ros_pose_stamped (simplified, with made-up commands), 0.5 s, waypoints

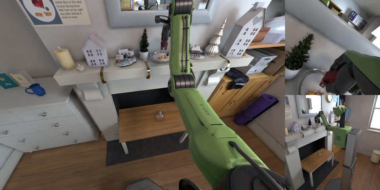R 717 -303 866, 24 -6 -97, 93 -27 24, 20, tips 15 28 124, 24 63 125, 6 62 125, -10 43 56. Base. Head -14 45. Camera 129 -20 1067, 69 -17 -70, -25 -97 0
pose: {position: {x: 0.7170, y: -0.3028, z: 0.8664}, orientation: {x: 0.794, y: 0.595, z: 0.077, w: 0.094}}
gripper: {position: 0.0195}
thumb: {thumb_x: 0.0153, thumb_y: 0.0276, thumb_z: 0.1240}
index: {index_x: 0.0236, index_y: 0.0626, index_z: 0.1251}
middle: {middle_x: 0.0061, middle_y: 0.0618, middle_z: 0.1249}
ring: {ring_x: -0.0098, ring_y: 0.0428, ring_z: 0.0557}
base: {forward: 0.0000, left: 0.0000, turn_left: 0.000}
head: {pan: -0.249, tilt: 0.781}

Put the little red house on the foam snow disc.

pose: {position: {x: 0.7549, y: -0.3104, z: 0.8251}, orientation: {x: 0.797, y: 0.599, z: 0.055, w: 0.059}}
gripper: {position: 0.0047}
thumb: {thumb_x: 0.0168, thumb_y: 0.0406, thumb_z: 0.1202}
index: {index_x: 0.0231, index_y: 0.0569, index_z: 0.1239}
middle: {middle_x: 0.0055, middle_y: 0.0555, middle_z: 0.1227}
ring: {ring_x: -0.0098, ring_y: 0.0424, ring_z: 0.0561}
base: {forward: 0.0001, left: 0.0000, turn_left: 0.000}
head: {pan: -0.248, tilt: 0.779}
